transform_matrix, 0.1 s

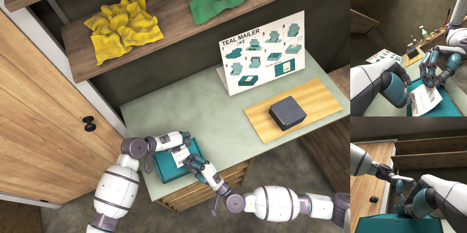R 646 166 96, 73 62 -28, 48 -19 85, 0, tips 21 49 153, 30 64 154, 6 64 154. L 725 166 109, 4 -27 -96, -18 94 -27, 24, tips 22 -36 153, 30 -80 155, 6 -81 154. Base. Camera 335 148 1200, 44 0 -90, -29 -95 -15
right matrix: -0.478 0.484 0.733 0.646 0.761 -0.189 0.621 0.166 0.439 0.855 -0.278 0.096; gripper: 0.000; thumb: 0.021 0.049 0.153; index: 0.030 0.064 0.154; middle: 0.006 0.064 0.154
left matrix: -0.983 -0.181 0.037 0.725 -0.184 0.945 -0.271 0.166 0.014 -0.273 -0.962 0.109; gripper: 0.024; thumb: 0.022 -0.036 0.153; index: 0.030 -0.080 0.155; middle: 0.006 -0.081 0.154
base: 0.000 0.000 0.000

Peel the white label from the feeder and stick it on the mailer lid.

right matrix: -0.478 0.484 0.733 0.646 0.761 -0.189 0.621 0.165 0.439 0.854 -0.278 0.096; thumb: 0.020 0.057 0.150; index: 0.030 0.059 0.153; middle: 0.006 0.061 0.153
left matrix: -0.983 -0.180 0.037 0.723 -0.184 0.945 -0.272 0.167 0.014 -0.274 -0.962 0.093; gripper: 0.025; thumb: 0.022 -0.035 0.153; index: 0.030 -0.081 0.154
